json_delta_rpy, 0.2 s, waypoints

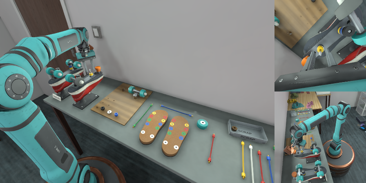R 567 171 1011, 0 0 -100, -77 64 0, 34. Camera -88 -463 1413, 74 33 -59, 37 -93 -5

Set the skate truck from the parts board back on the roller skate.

{"arm": {"position": {"x": 1.2, "y": -8.5, "z": 31.7}, "rotation": {"roll": 0.0, "pitch": 0.0, "yaw": 0.2}}}
